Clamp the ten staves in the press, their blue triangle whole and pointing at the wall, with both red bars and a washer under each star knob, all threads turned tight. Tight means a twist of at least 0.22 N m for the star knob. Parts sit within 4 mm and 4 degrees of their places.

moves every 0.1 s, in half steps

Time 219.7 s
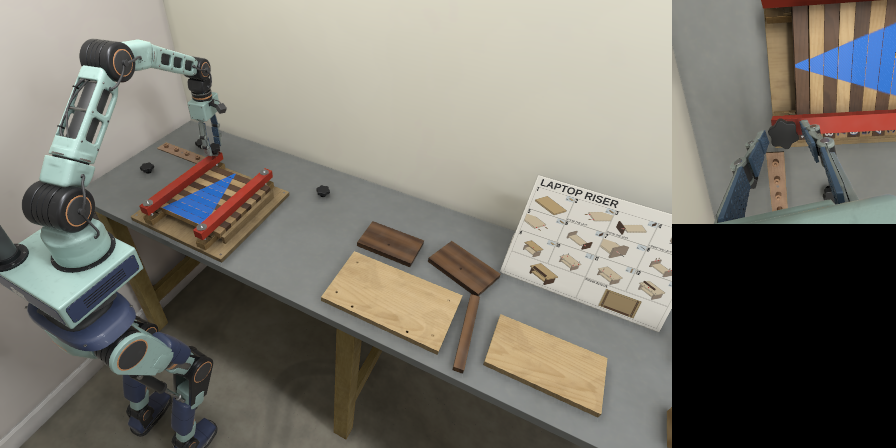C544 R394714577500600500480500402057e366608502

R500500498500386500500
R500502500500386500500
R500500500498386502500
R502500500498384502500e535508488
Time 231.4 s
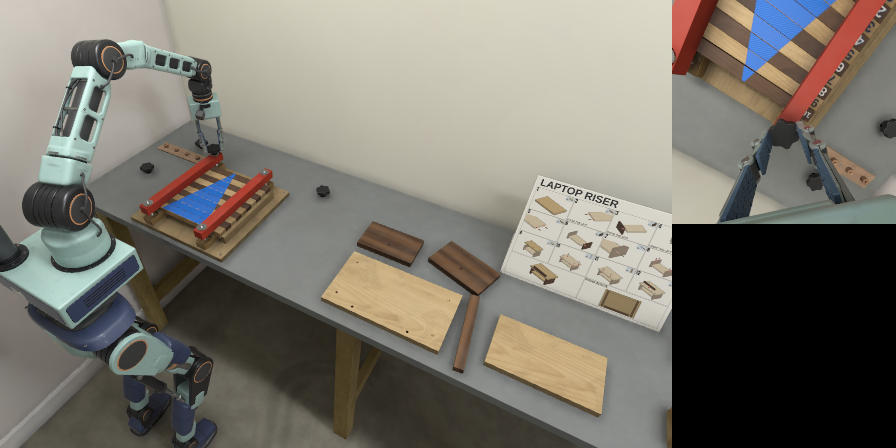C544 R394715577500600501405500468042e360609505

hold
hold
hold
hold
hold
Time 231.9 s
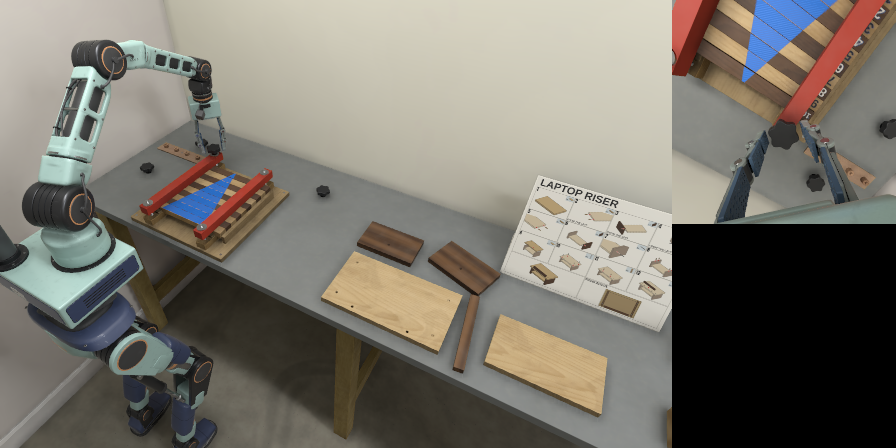C544 R394715577500600500405500468057e360609505

R498474500500496498500
R490450501498488498500
R468454502498466500500
R446476504498440500500
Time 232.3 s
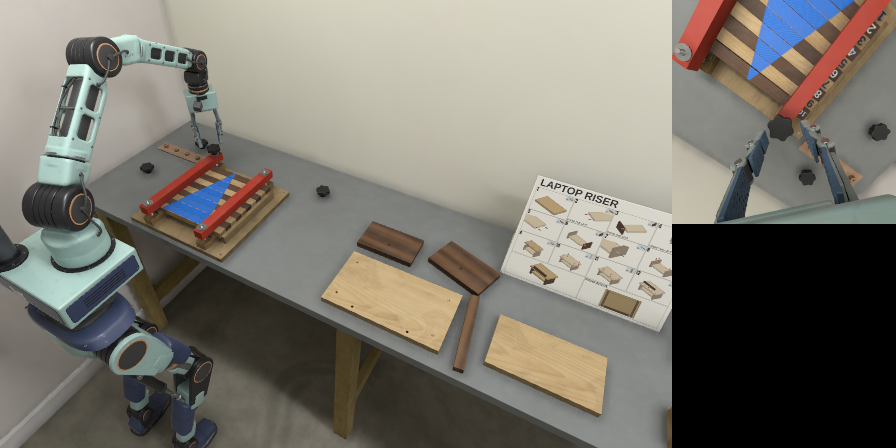C544 R391708577500600500410500457057e358606503

R436496503498426500500
R434508503500424502500
R436514503500426502500
R436516501500426502500e496494496
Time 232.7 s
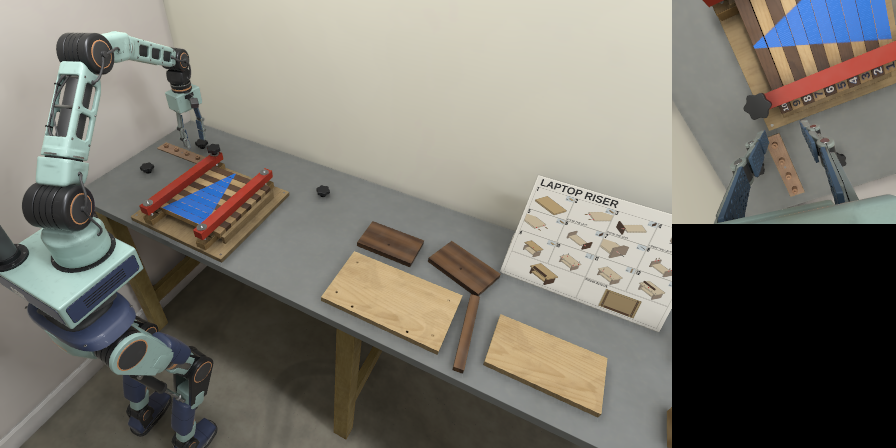C544 R377708578501600500447500415057e355603501

R434516501498424500500e498496498
R436514503500426500500e496500500
R436516503500426502500
R434516503498424502500
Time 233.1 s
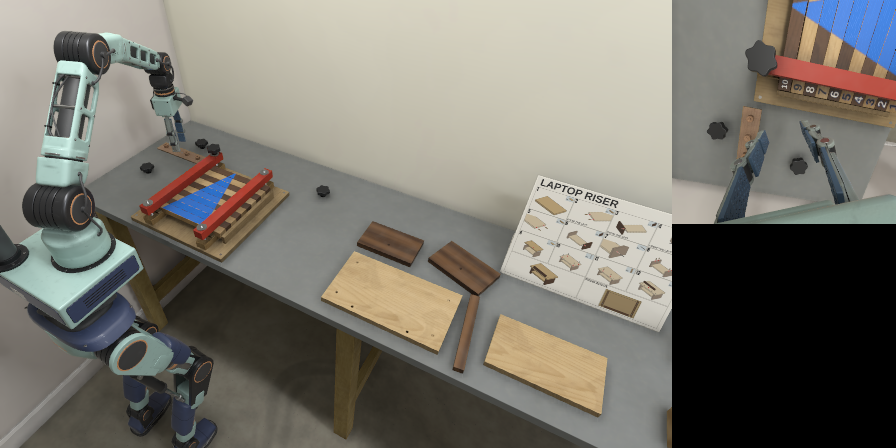C544 R362712578501600500502500400057e354603500

R436514503498426502500
R434516503500426502500
R436516501500426502500
R434516501500426500500
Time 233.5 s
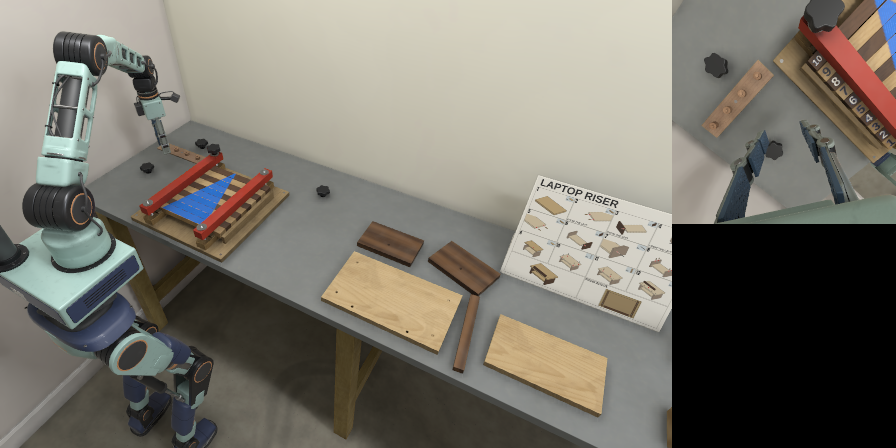C544 R348715579501600499556499417057e352604502

R436516503500426500500
R436516503498424502500
R438520504498426502500
R442530502500434502500
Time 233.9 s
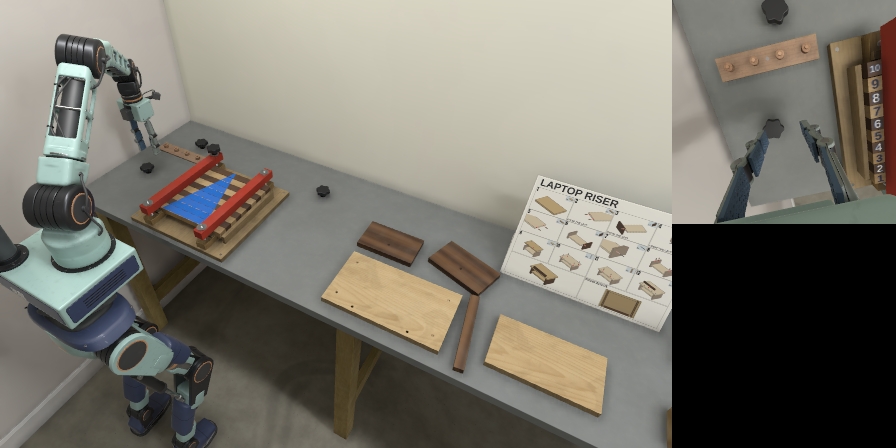C544 R334719579501600499591499460057e350607505

R458542501500454502500
R480546501500476500500
R494532502
R498514500
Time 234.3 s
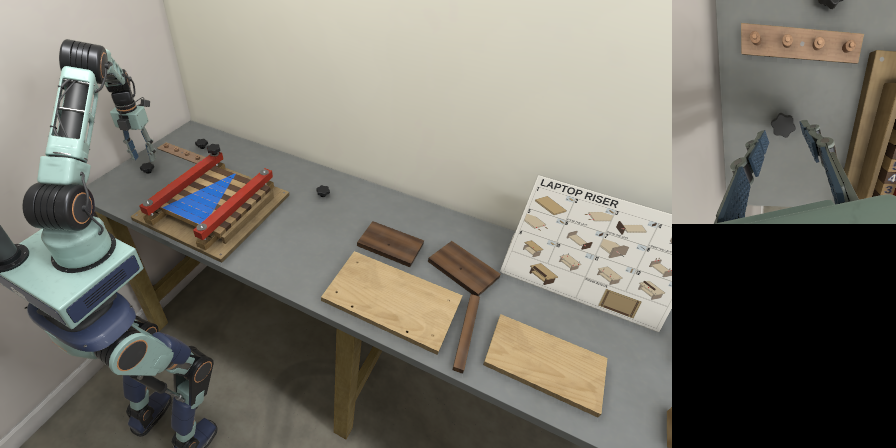C544 R328727579501600499598499482057e348612508

hold
R502500498
hold
hold
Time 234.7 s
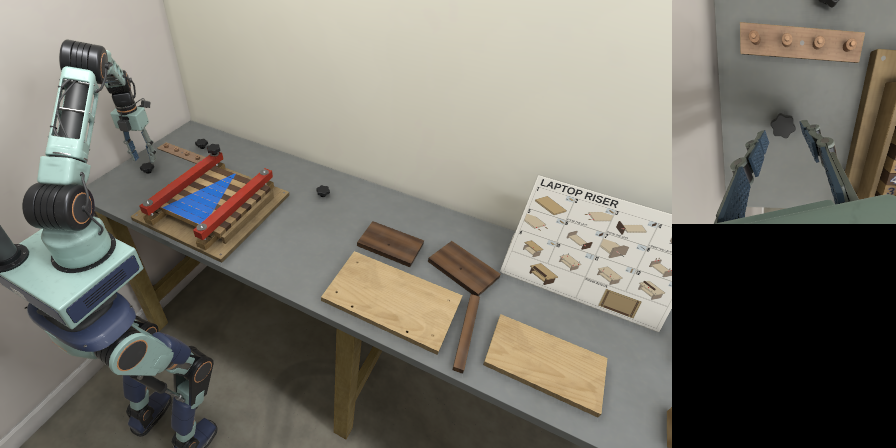C544 R328728579501600499598499481057e348612508

hold
R500516500
R498532500502500502500
R498536500
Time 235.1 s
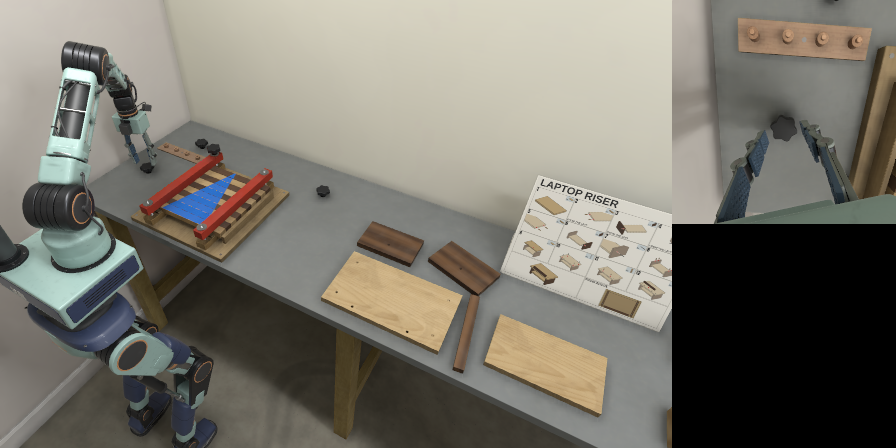C544 R328732579500600500598500481057e349613509

R500530500
R500528500
R500526500
R500516500
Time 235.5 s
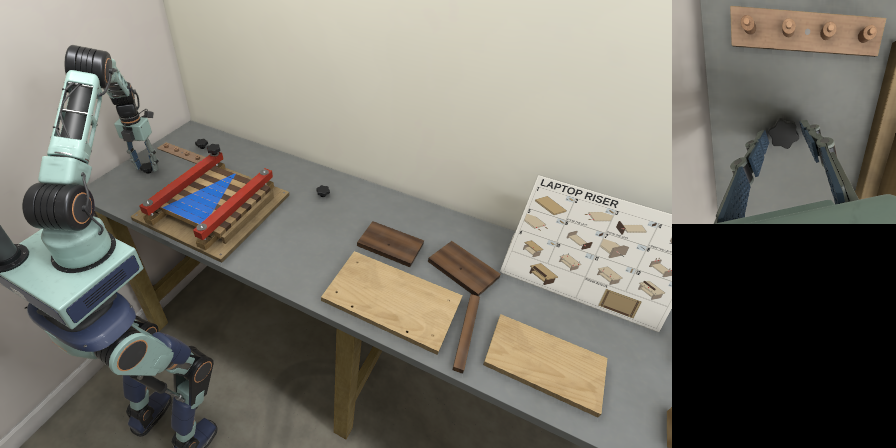C544 R328738579500600500598500481057e348616511

hold
hold
R500500500500500500475
hold
hold
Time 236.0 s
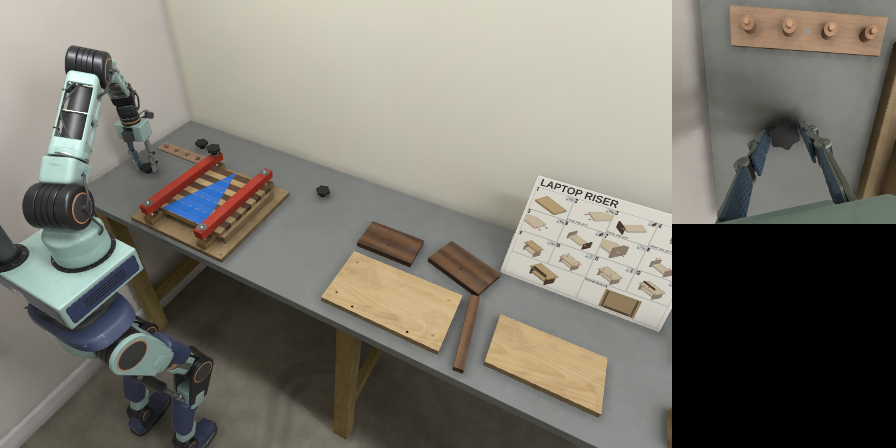C544 R328738579500600500598500481046e348616511

hold
hold
hold
hold
hold
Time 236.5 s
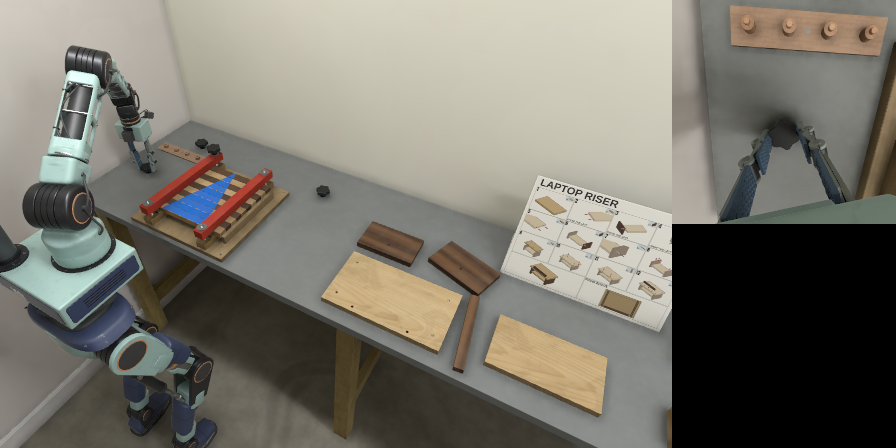C544 R328738579500600500598500481042e348616511

R500468500
R502438496500496500500
R510420479500476500500
R515424459500454500500
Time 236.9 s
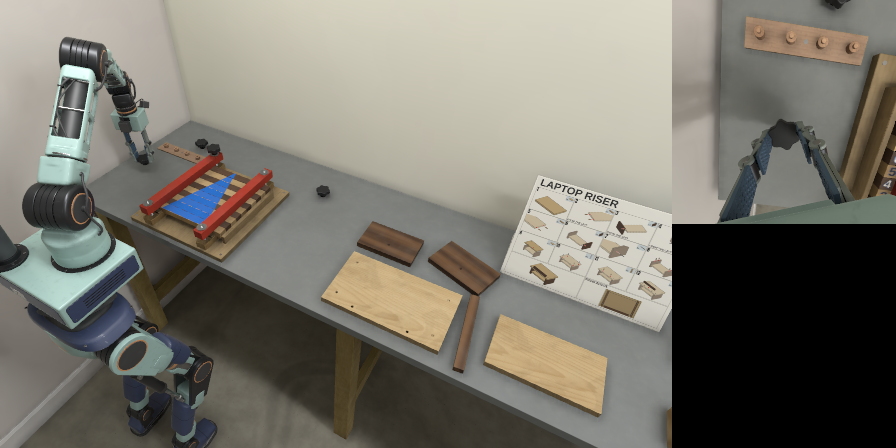C544 R329727577500600500599500489042e350609506

R522444443498436500500e542448451
R525470432498424500500
R527484430498418500500
R527482428498418500500
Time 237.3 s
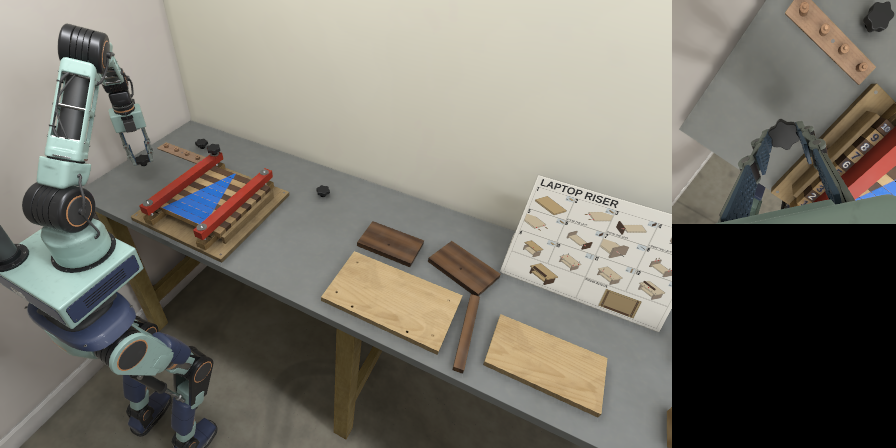C544 R335718562500600501587500549042e359598495

R527482428498420500500
R527482428498418500500
R527482430498418500500
R525482428498418500500
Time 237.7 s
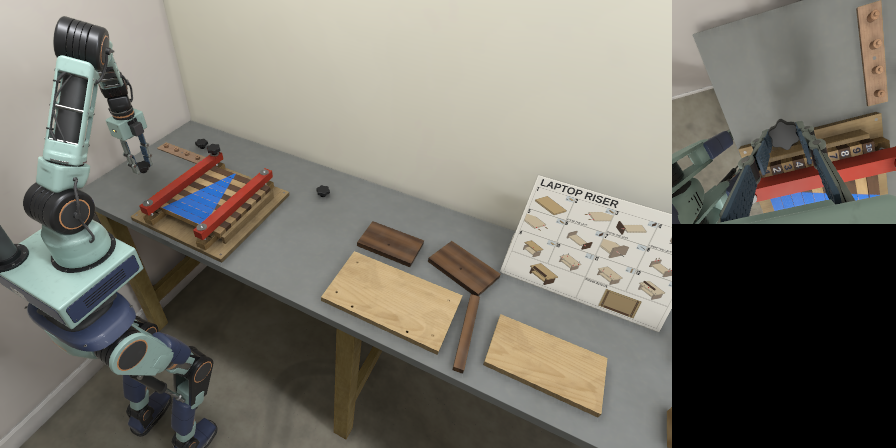C544 R341714546500600501543499590042e366591482

R527482428498418500500
R527482428498418500500
R527482430498418500500e523478437
R527482430498418500500
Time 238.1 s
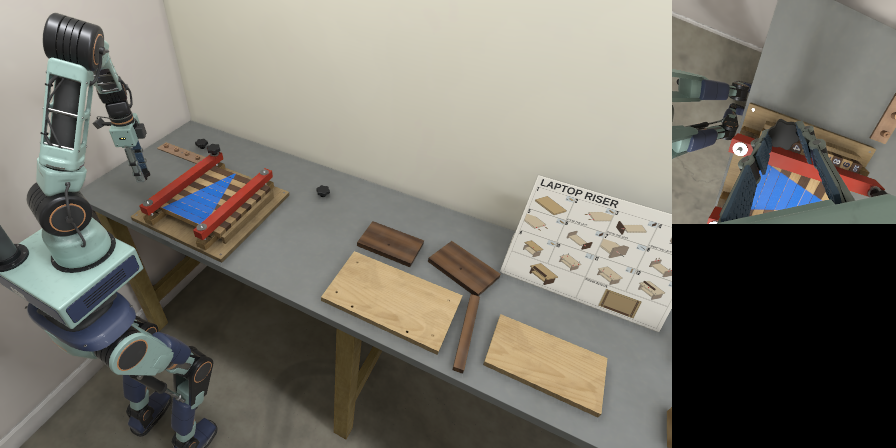C544 R347710530500600501482499598042e370584468

R527482428498418500500
R527482428498418500500
R525482432498422500500
R525486438498426500500e463478435
